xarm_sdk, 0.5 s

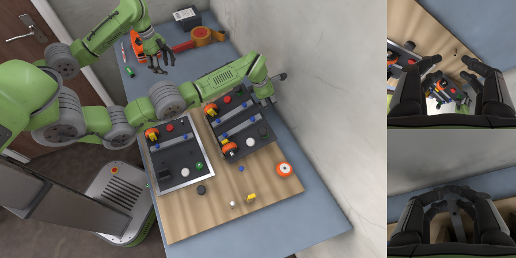R 595 -644 76, 26 -33 -91, -84 -54 -5, 0, tips 18 -7 141, 18 4 142, -18 17 147, -18 -16 146. L 526 -203 167, -3 -31 -95, 100 -9 0, 37, tips 18 26 146, 18 -26 147, -18 -26 147, -18 26 147. Base. Camera -25 -656 856, 41 27 -87, 43 -90 -8
right.set_servo_cartesian([595.2, -643.5, 75.6, -177.2, -24.7, -58.7])
right.set_gripper_position(0)
right.move_thumb(18.5, -7.1, 141.1)
right.move_index(18.4, 4.1, 141.8)
right.move_middle(-18.4, 16.6, 146.9)
right.move_ring(-18.4, -16.0, 145.8)
left.set_servo_cartesian([526.4, -202.8, 166.8, -179.9, 18.0, 84.7])
left.set_gripper_position(247)
left.move_thumb(18.5, 26.3, 146.3)
left.move_index(18.4, -26.3, 146.7)
left.move_middle(-18.4, -26.4, 146.6)
left.move_ring(-18.4, 26.3, 146.7)
base.move(0.0, 0.0, 0.0)

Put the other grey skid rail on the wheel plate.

right.set_servo_cartesian([601.3, -649.5, 105.8, -174.5, -28.0, -59.8])
right.move_thumb(18.4, 19.7, 122.7)
right.move_index(18.4, -30.9, 111.1)
right.move_middle(-18.4, -30.9, 111.2)
right.move_ring(-18.4, 29.2, 113.3)
left.set_servo_cartesian([526.2, -202.9, 166.8, -179.9, 18.0, 84.7])
left.set_gripper_position(246)
left.move_thumb(18.5, 27.0, 146.4)
left.move_index(18.4, -26.8, 146.9)
left.move_middle(-18.4, -27.1, 146.7)
left.move_ring(-18.4, 26.8, 146.7)
base.move(0.1, 0.1, 0.0)
